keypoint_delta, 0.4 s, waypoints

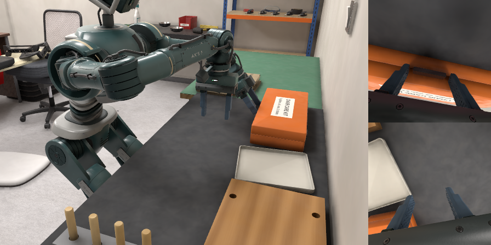R 95 363 855, 0 100 -1, -94 1 35, 60. L 274 442 1107, 57 79 -21, 35 0 94, 75. Base. Camera 494, 0 42 91, 100 -1 0

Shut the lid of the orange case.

R501500500 L494487503501501504498500495 B500500500
